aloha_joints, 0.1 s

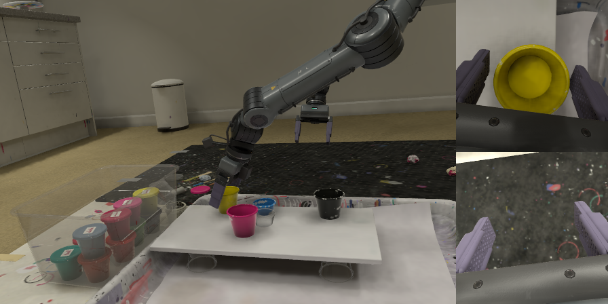R joints 30 34 -67 94 -45 -21 -155, 381 -24 187, 8 56 -82, 100 -1 9, 94. L joints 29 33 -41 54 -34 -27 -125, 590 351 122, 42 -7 -91, -16 -99 0, 94. Torso joints 56. Base. Camera 254 1264 480, 31 -92 -24, -95 -30 -10
[0.514, 0.579, -0.722, 0.948, -0.599, -0.469, -2.180, 1.00, 0.519, 0.598, -1.172, 1.642, -0.782, -0.363, -2.707, 1.00, 0.056, 0.000, 0.000, 0.000]

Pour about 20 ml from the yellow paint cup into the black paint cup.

[0.544, 0.538, -0.745, 0.851, -0.565, -0.431, -2.218, 1.00, 0.518, 0.596, -1.172, 1.642, -0.781, -0.363, -2.707, 1.00, 0.056, 0.000, 0.000, 0.000]
